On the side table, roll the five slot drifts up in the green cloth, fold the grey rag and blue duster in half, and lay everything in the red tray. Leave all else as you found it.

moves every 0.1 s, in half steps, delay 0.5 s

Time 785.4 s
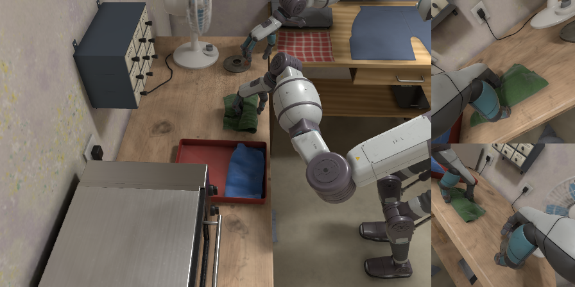C548 R532736590483598494408482466054t521521653i530595654m506596654e667673652 L521753527500600500599500486039t522471653i530412654m506412654e568711408

L482502504500530500500
L482502505500530500500
L482502505502530501500
L482502505502530501500
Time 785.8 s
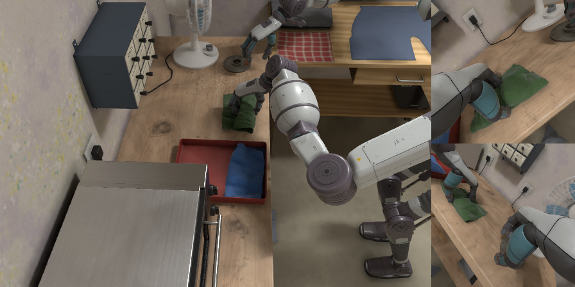C548 R532736590483598494408482466054t521521653i530595654m506596654e667673652 L518753528500600500596500471039t522472653i530413654m506412654e567709405

L482502504502530499500
L482502504502530499500
L484502504500530500500
L484502504500530500500
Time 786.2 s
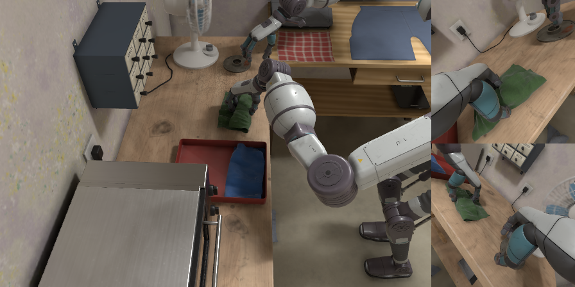C548 R532736590483598494408482466054t521521653i530595654m506596654e667673652 L515753529500600500587500451039t522472653i530413654m506412654e567706402

L484502504502530501500
L482502504502530501500
L484502504500530500500
L484502504501530498500
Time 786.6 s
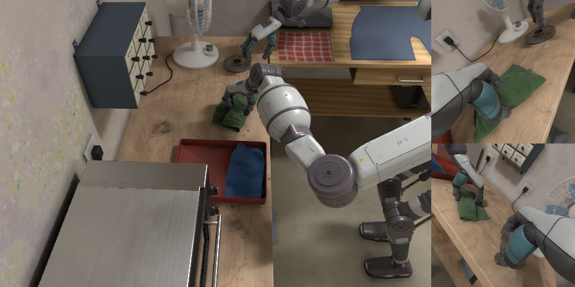C548 R532736590483598494408482466054t521521653i530595654m506596654e667673652 L512753530500600500575500433039t522472653i530413654m506412654e566704401

L484502504502530499500
L484502504502530501500
L486502505500530500500
L486500505500530500500
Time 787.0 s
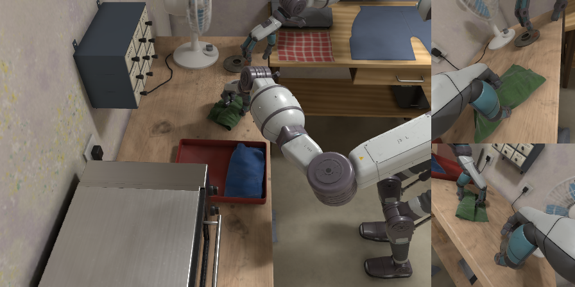C548 R532736590483598494408482466054t521521653i530595654m506596654e667673652 L509753531499600500558500419039t522472653i530413654m506413654e564701401

L488500505500530500500
L491502504500530500500
L493502502501530498500
L496502501501530498500
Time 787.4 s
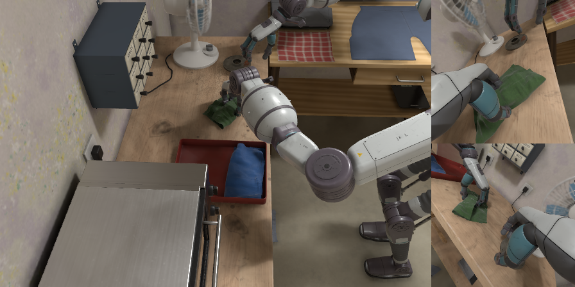C548 R532736590483598494408482466054t521521653i530595654m506596654e667673652 L506753532500600500539500408039t523472653i530413654m506413654e563699404

L496502501502530501500
L495502503500530500500
L495502503500530500500
L496504501500530500500
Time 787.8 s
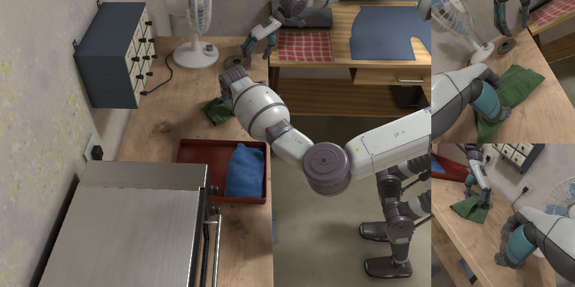C548 R532736590483598494408482466054t521521653i530595654m506596654e667673652 L504753533500600500518500402039t523472653i530412654m506413654e562699408

L498502501500528500500
L498502501500528500500
L498502501500530500500
L498502499500522500500
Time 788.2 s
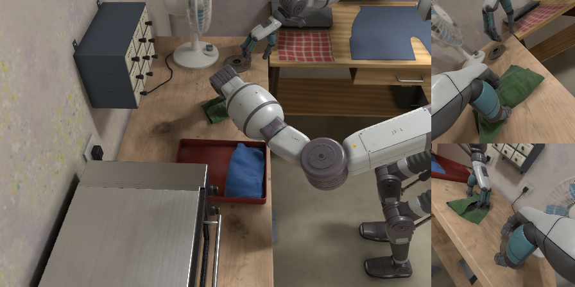C548 R532736590483598494408482466054t521521653i530595654m506596654e667673652 L503753533500600500496500400039t523472653i530412654m506413654e561699414

hold
hold
L500502500499500498500
L500500500
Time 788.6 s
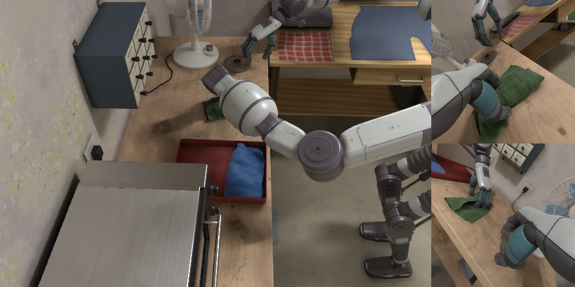C548 R532736590483598494408482466054t521521653i530595654m506596654e667673652 L502753533500600501475500403039t523472653i530412654m506413654e560698420

L498500499500498500500
L499498498500496500500m500504499
L500498494500492500500
L499500489500490500500
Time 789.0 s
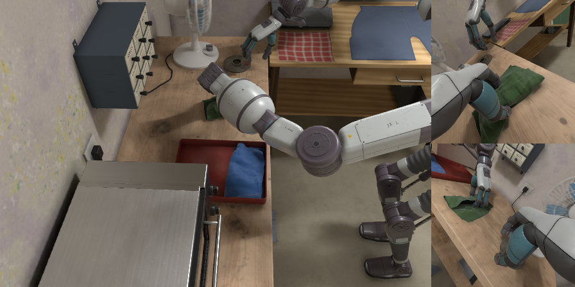C548 R532736590483598494408482466054t521521653i530595654m506596654e667673652 L502753533500600500468500405039t523471653i530412654m506413654e560698422

L500502485500486500500
L500500484500484500500
L501500482500484500500
L500502484500484500500
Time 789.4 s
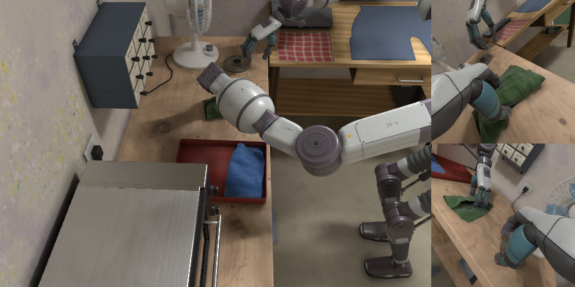C548 R532736590483598494408482466054t521521653i530595654m506596654e667673652 L502753533500600500470500405039t523471653i530412654m506413654e560698421

L500502485500486500500
L499502487500488500500
L500502492
hold
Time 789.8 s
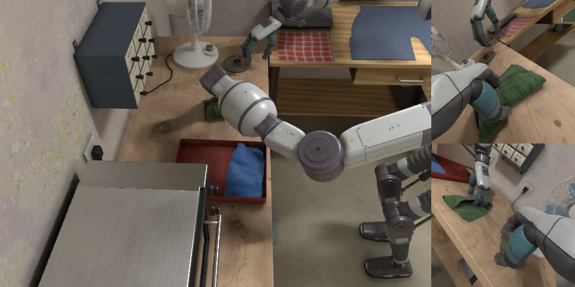C548 R532736590483598494408482466054t521521653i530595654m506596654e667673652 L502753530500600499480499402038t522471653i530412654m506413654e561699415

hold
hold
L498500499502500499500
L499498498502498499500e500496492
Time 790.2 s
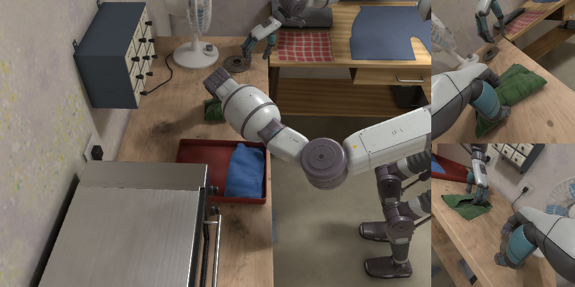C548 R532736590483598494408482466054t521521653i530595654m506596654e667673652 L502753527500600499490499401038t522470653i530412654m506413654e562700410

L499498496502494501500
L500498494502492501500
L500502492500488500500
L501502490500484500500
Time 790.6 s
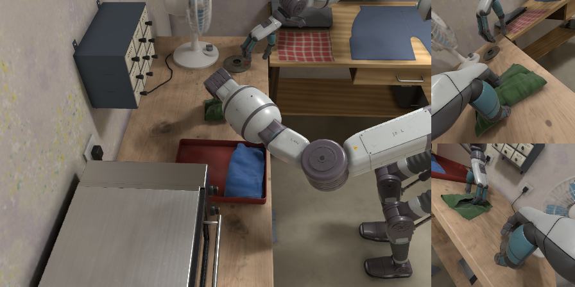C548 R532736590483598494408482466054t521521653i530595654m506596654e667673652 L502753527500600500490500401038t522470653i530412654m506413654e562700410

L501500490500484500500
L501500490500484500500
L500502492500486500500
L500502492500488500500
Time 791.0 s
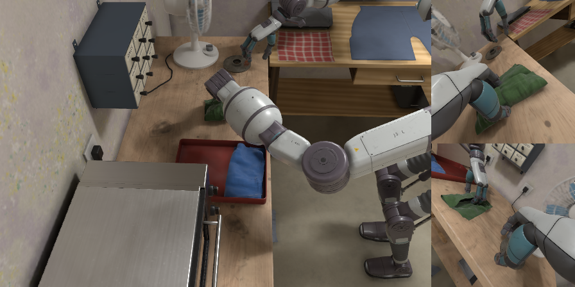C548 R532736590483598494408482466054t521521653i530595654m506596654e667673652 L502752526500600500496500400038t522470653i530413654m506413654e562699407

L502502492500490500500
L502502494500492500500
L501502496
L501502498502498501500
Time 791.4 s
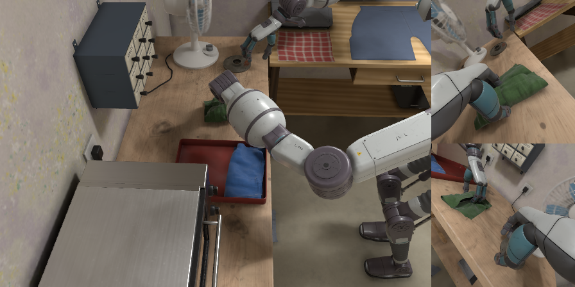C548 R532736590483598494408482466054t521521653i530595654m506596654e667673652 L502752524500600500507500400038t522470653i530412654m506413654e563700403

hold
hold
hold
L498504499498500499500
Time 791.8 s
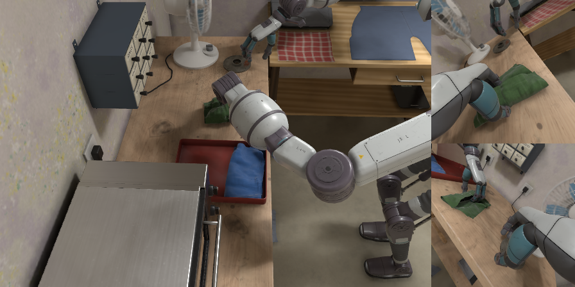C548 R532736590483598494408482466054t521521653i530595654m506596654e667673652 L502752523500600500513500401037t522470653i530412654m506413654e564700401

L498508499494500498500
L499510502492500498500
L499510502494500500500
hold
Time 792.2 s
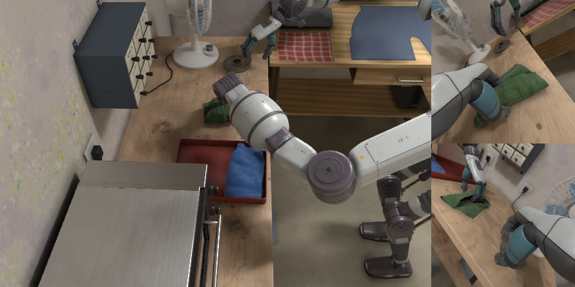C548 R532736590483598494408482466054t521521653i530595654m506596654e667673652 L502752523500600501513501401037t522470653i530412654m506413654e564700401

L501510498498500499500
L501512498499502498500
L500512500498506499500
L500512500500514500500
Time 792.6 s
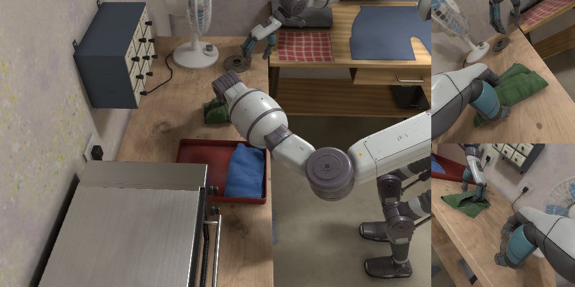C548 R532736590483598494408482466054t521521653i530595654m506596654e667673652 L502753523500600496514496401038t522470653i530413654m506413654e563699403

L500512500500522500500
L500512500498526499500
L499512502498526499500
L499512502498526499500
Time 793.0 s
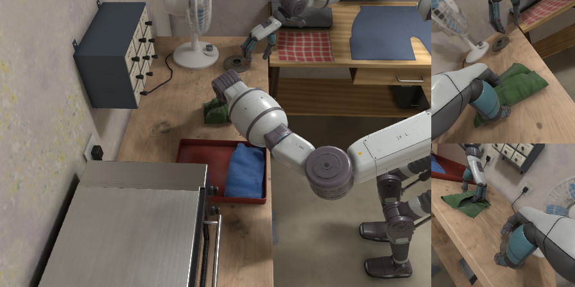C548 R532736590483598494408482466054t521521653i530595654m506596654e667673652 L502753523501600496512496401038t522470653i530413654m506413654e563699403

L499512502498528499500
L500512500498528499500
L499512502499528498500
L499514502499528498500
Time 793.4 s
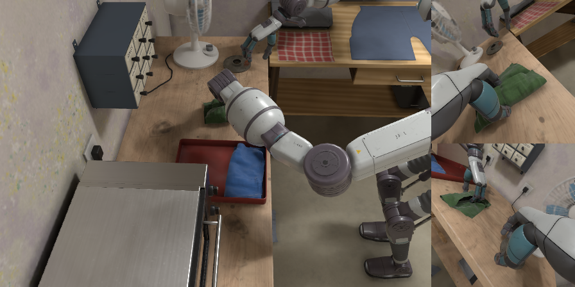C548 R532736590483598494408482466054t521521653i530595654m506596654e667673652 L502753523499600496496496400037t523470653i529413654m506413654e562699407

L499512502500528500500
L499512502500528500500
L499512502498526499500
L499512502498526499500
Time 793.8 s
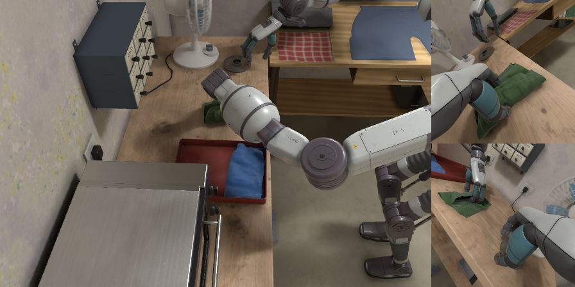C548 R532736590483598494408482466054t521521653i530595654m506596654e667673652 L502753524499600496477496403037t523470653i529413654m506413654e561698412

L499512502498528499500
L500512500498522499500
hold
hold
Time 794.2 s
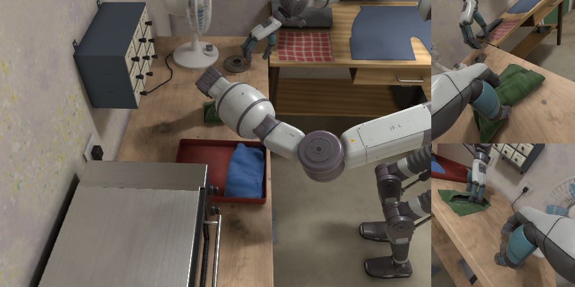C548 R532736590483598494408482466054t521521653i530595654m506596654e667673652 L502753524498600497459496409037t523470653i529413654m506413654e560698418

R496500499
R489500493498500501500
R481500487495498503500
R469500477493496504500
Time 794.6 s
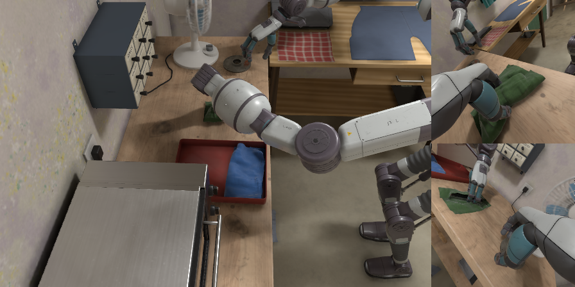C548 R532736590483598494408482466054t521521653i530595654m506596654e667673652 L502753524498600497447496416037t523470653i529413654m506413654e559696423

R459500468490496506500
R447500459488494507500
R438500452485494508500
R435500449483494508500
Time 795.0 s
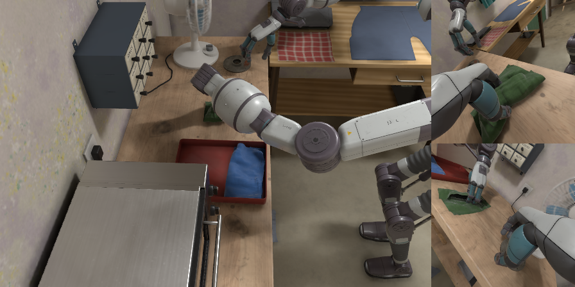C548 R530736588482598493408481466054t521521653i530595654m506596654e666675651 L502753524498600496447496416037t523470653i529413654m506413654e559696423

R436500447483494508500
R436500447483494508500
R436502447483492510500
R438506448483490508500
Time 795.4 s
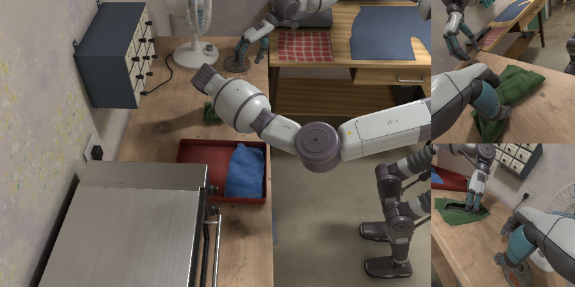C548 R520735580478596483410473464054t521521653i530595654m506596654e657682648 L502753524498600496447496416037t523470653i529413654m506413654e559696423

R438508446484490506500e442538463
R439510442482490504500
R439512442482488504500
R441514443482488504500
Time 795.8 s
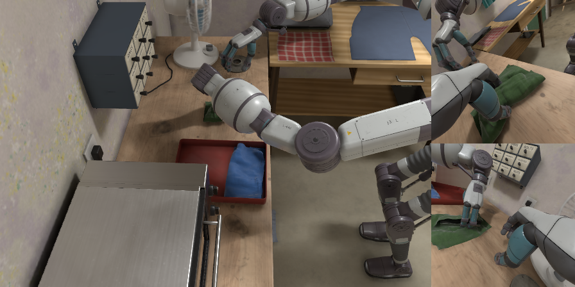C548 R506735568474592470414464464054t521521653i530595654m506596654e645692642 L502753524498600496447496416037t523470653i529413654m506413654e559696423

R441512443482488504500
R441514443482488504500
R441516443484490504500
R446518448487490503500
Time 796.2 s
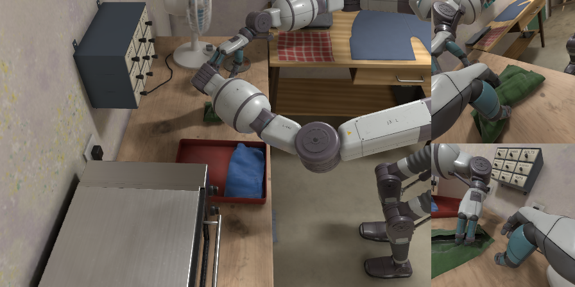C548 R493736556474587457419457461054t521521653i530595654m506596654e632701633 L502753524498600496447496416037t523470653i529413654m506413654e559696423

R454518454489492503500
R464520463491494502500
R472522472494496500500
R479518480e478506473
